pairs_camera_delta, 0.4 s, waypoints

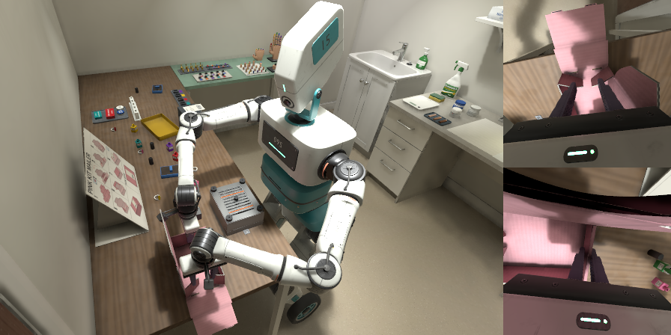R -234 260 1101, -12 67 73, -39 -71 58, 14. L -156 355 943, -14 63 77, -92 21 -34, 52. Base. Camera 953, 5 -77 -64

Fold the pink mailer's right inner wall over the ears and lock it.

R: position x=-3 y=+6 z=+10 rotation rx=+2.1 ry=-0.4 rz=+0.4 grip=-4 | L: position x=+6 y=+4 z=-1 rotation rx=-0.7 ry=+0.5 rz=-0.8 grip=+3 | base forward=+0 left=+0 turn_left=+0.0
